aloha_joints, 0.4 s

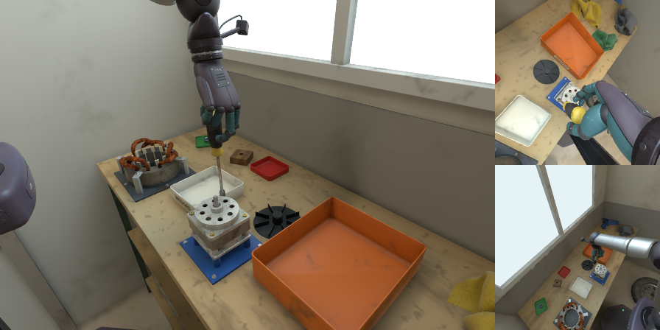R joints 19 27 -1 90 -10 62 69, 507 -160 1126, -11 46 -88, 7 -88 -47, 44, tips 15 18 124, 24 76 126, 6 77 126, -10 40 66, -21 39 60. Torso joints 797. Base. Camera 221 -652 1360, 51 69 -51, 78 -62 -5
[0.332, 0.477, -0.012, 1.571, -0.182, 1.088, 1.199, 0.46, 0.015, 0.018, 0.124, 0.024, 0.076, 0.126, 0.006, 0.077, 0.126, -0.010, 0.040, 0.066, -0.021, 0.039, 0.060, 0.797, 0.000, 0.000, 0.000]

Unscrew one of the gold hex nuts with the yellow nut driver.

[0.175, 0.490, -0.224, 1.566, 0.026, 1.245, 2.242, 0.45, 0.014, 0.018, 0.125, 0.024, 0.076, 0.126, 0.006, 0.077, 0.126, -0.010, 0.040, 0.065, -0.021, 0.039, 0.059, 0.797, 0.000, 0.000, 0.000]
